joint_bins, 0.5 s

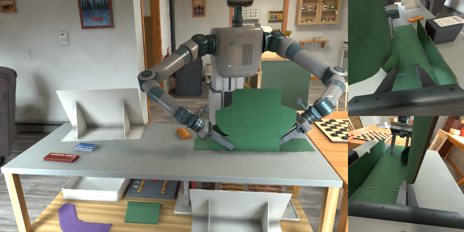R joints 56 54 -78 85 -52 43 -77, 644 -214 846, 19 80 -57, 97 -23 -1, 3. L joints 64 28 -81 74 117 -59 104, 634 3 847, -19 -73 -65, -97 25 0, 64. Torso joints 742. Base. Camera 1793 -593 1401, -94 10 -32, 12 99 -4

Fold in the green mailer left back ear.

128 128 128 128 128 128 128 0 136 145 123 141 126 122 132 127 128 128 128 128
